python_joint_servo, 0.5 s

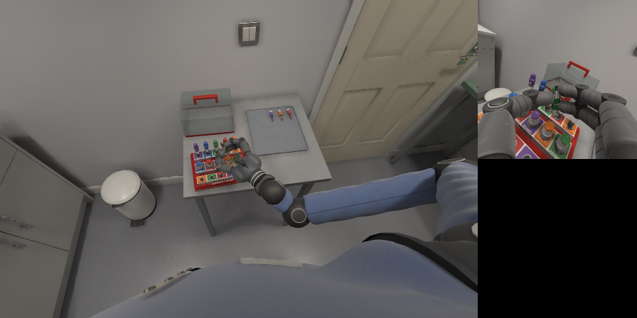R joints 36 48 -100 126 54 -28 102, 614 -30 995, 85 49 -18, 52 -81 27, 6, tips 0 -17 159, 15 10 160, -15 13 160. Torso joints 878. Base. Head -8 57. Camera 124 -17 1680, 53 -7 -84, -14 -99 0
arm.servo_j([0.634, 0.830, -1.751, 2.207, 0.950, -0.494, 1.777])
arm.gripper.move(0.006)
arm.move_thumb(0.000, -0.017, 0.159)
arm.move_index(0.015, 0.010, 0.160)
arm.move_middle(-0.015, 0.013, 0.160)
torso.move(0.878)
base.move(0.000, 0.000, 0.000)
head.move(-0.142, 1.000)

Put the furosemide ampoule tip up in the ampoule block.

arm.servo_j([0.465, 0.681, -1.770, 2.059, 1.122, -0.202, 1.922])
arm.gripper.move(0.000)
arm.move_thumb(0.000, -0.014, 0.157)
arm.move_index(0.015, 0.008, 0.159)
arm.move_middle(-0.015, 0.010, 0.159)
head.move(-0.142, 0.997)
